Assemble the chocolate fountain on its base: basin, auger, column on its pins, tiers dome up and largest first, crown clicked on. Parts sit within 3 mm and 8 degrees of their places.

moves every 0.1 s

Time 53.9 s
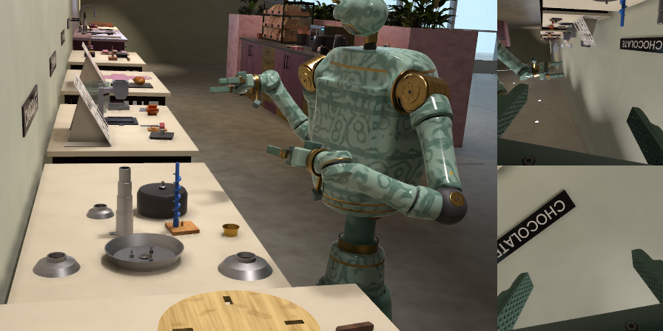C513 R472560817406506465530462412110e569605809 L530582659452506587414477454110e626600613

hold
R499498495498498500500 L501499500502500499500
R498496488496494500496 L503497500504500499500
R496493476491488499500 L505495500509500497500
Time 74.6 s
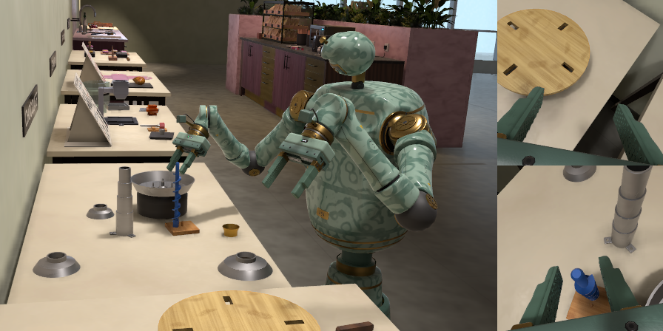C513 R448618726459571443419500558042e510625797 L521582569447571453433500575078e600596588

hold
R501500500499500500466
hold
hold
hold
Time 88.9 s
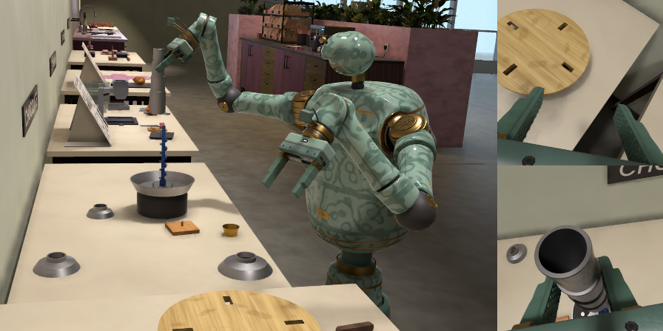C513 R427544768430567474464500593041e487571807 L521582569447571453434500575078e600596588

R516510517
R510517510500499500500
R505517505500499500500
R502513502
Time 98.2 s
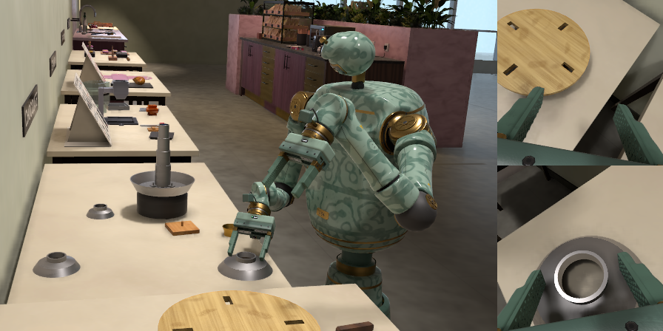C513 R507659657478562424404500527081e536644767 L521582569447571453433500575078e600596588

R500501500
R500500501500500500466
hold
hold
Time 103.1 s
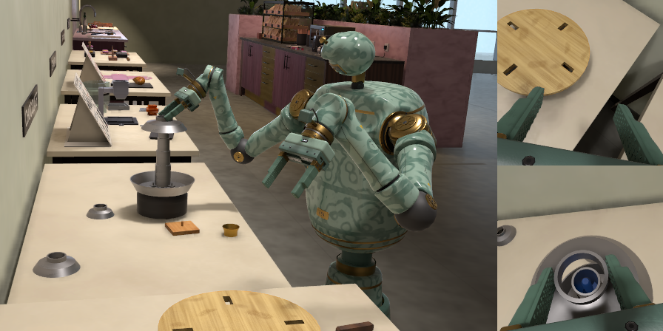C513 R432584772428562468459500591056e501615799 L521582569447571453433500575078e600596588

hold
hold
R500503501
R500509501
R500517500499500500500
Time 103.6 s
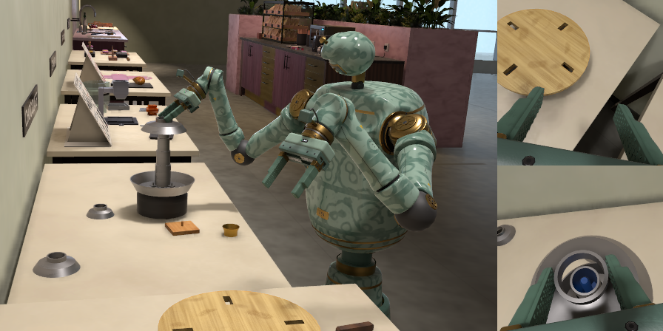C513 R431586772428562468459500591056e502617798 L521582569447571453433500575078e600596588

R500523500e510521481
R500528501e512523476
R500530501500501500500e515523477
R500530500e516521479
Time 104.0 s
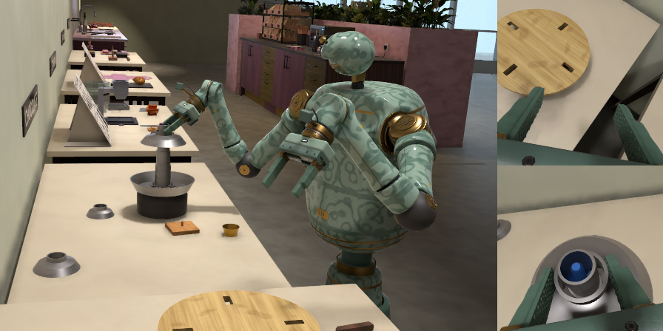C513 R431598772428561467459501591056e507627789 L521582569447571453433500575078e600596588

R501528500e515518481
R501521501
R501513501
R501505500
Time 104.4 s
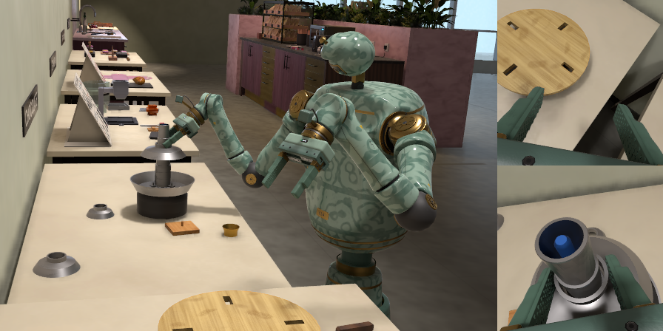C513 R431608772428561467459501591056e513633783 L521582569447571453433500575078e600596588

R500501500
hold
hold
R501499500
R501501500
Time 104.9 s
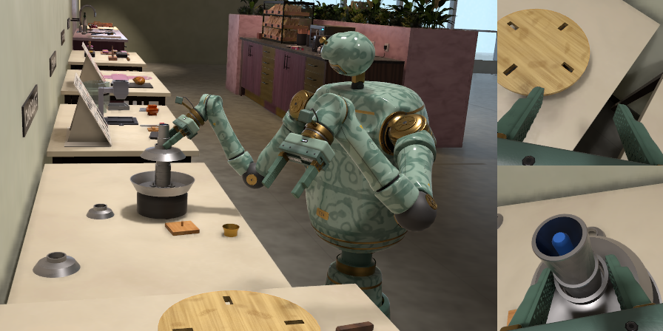C513 R431608772428562467459501591056e513633783 L521582569447571453433500575078e600596588

R501503500
R500504500
R500504500
R501504500
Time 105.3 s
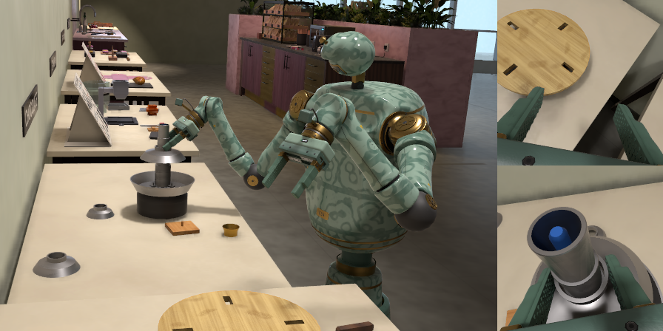C513 R431610772428562467459501591056e514634782 L521582569447571453433500575078e600596588

R501505500
R501505500
R500504500
R500503501
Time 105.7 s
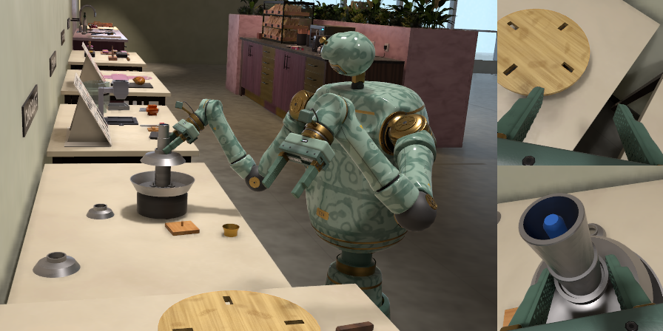C513 R431612772428562467459501591056e516635781 L521582569447571453433500575078e600596588

R501504501
R501504500
R501504500
R500505500e502502494
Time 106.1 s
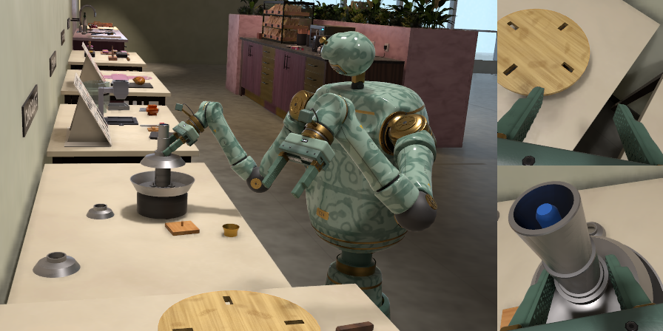C513 R431614772428562467459501591056e517636780 L521582569447571453433500575078e600596588

R500505500
R501504500
R501504501
R501504501
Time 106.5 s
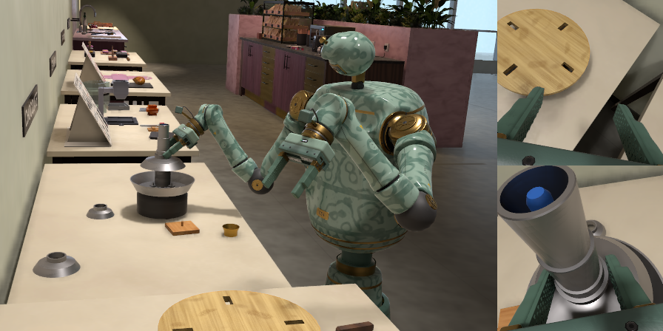C513 R431617772428562467459501591056e518637778 L521582569447571453433500575078e600596588

R501504500
R500504500
R500504500
R501504500
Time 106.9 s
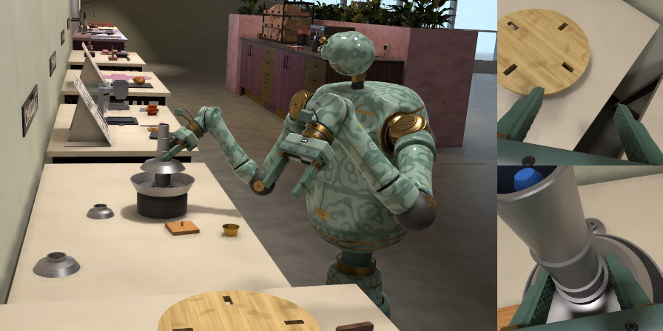C513 R431619772428561467459501591056e520637778 L521582569447571453433500575078e600596588

R501504500
R500504500
R500505500
R501504501
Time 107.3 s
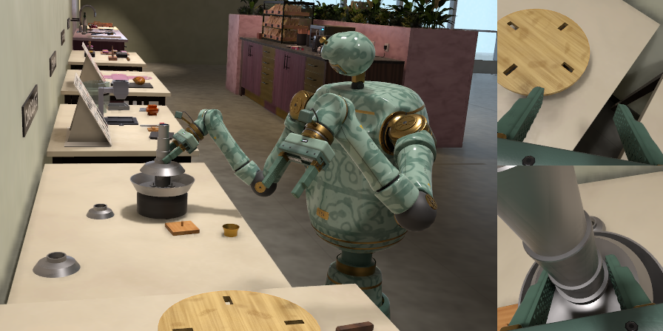C513 R431621772428562467459501591056e521638777 L521582569447571453433500575078e600596588

R501502501
hold
hold
R500500500501500500527
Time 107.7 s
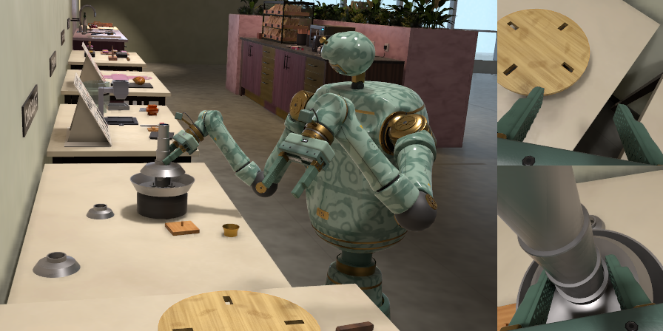C513 R431622772428561467459501591056e521638777 L521582569447571453433500575078e600596588

R500499500
hold
R502498500
R506495502
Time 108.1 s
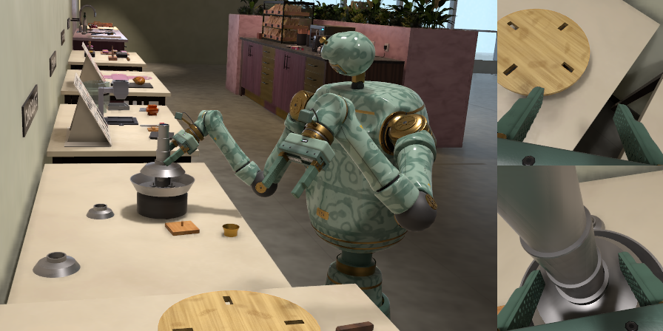C513 R431622772428562468459500591083e521638777 L521582569447571453433500575078e600596588

R510490505
R517481507e500497512
R522471508e497493522
R519459505500498499500e488484536
